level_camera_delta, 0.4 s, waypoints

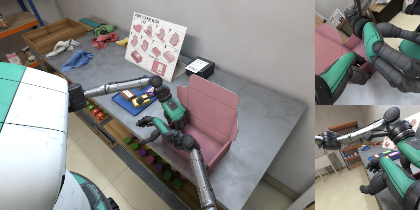R -133 633 482, -87 49 5, -11 -30 95, 57, tips 15 11 124, 21 83 125, 4 83 125, -12 83 121, -28 85 109. L 2 678 531, 0 100 0, -66 0 75, 6, tips 16 -38 122, 20 -59 124, 5 -59 124, -12 -58 121, -28 -60 109. Base. Camera 1510, -7 71 70, 99 10 0

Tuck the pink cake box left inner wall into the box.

R501518500500501500501t501500500i500500500m500500500r500500500l500500500 L500510499500500501494t501481493i500513495m500503499r500502499l500499500 B500500500
